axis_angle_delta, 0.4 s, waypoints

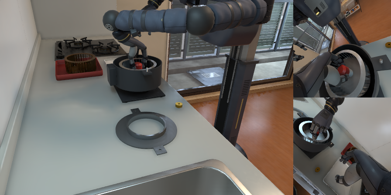R 416 -124 206, 0 0 -100, 98 21 0, 46, tips 15 16 124, 24 77 125, 7 77 125, -10 40 66, -22 39 60. L 519 101 120, 0 0 -100, 93 38 0, 28, tips 19 -26 124, 23 -68 125, 6 -69 125, -10 -43 56, -22 -42 51. Base. Camera 785 979 454, -29 -83 -47, -95 32 2

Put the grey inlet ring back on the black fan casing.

right position: 0.0 -0.1 0.0; gripper: 4.6; thumb: 0.0 0.0 0.0; index: 0.0 0.0 0.0; middle: 0.0 0.0 0.0; ring: 0.0 0.0 0.0; little: 0.1 0.0 -0.1
left position: 0.0 -0.1 0.2; rotation: 0.02 0.01 -1.00 20.6; gripper: 1.1; thumb: -0.8 -3.1 -1.2; index: -0.1 1.6 -0.5; middle: 0.0 1.5 -0.6; ring: 0.0 0.0 0.0; little: 0.0 0.0 0.0
base: 0.0 0.0 0.0
